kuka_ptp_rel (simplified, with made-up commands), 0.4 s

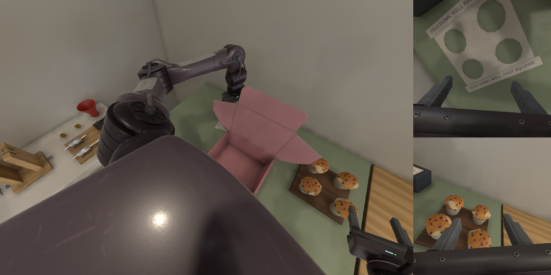R joints -32 38 5 137 -13 -26 14, 479 -202 201, 89 30 -33, 42 -81 40, 70. L joints 49 62 -46 87 -83 -24 1, 530 404 107, 22 5 -97, -95 23 -20, 98. Torso joints 799. Base. Head 54 58. Camera 95 57 646, 31 43 -85, 81 -59 0

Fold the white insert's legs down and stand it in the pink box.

R: PTP_REL {A1 -0.13, A2 -0.02, A3 0.02, A4 0.12, A5 0.08, A6 -0.01, A7 -0.08}
L: PTP_REL {A1 21.02, A2 -9.36, A3 -28.94, A4 -12.29, A5 -0.09, A6 13.25, A7 0.79}
